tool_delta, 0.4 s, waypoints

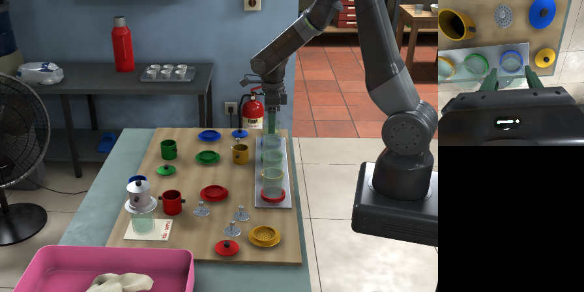R 150 661 1374, 0 100 0, 7 0 100, 59. Base. Camera 748, -1 47 88, 100 2 0

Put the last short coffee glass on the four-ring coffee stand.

R501500506500500500517 B500500500
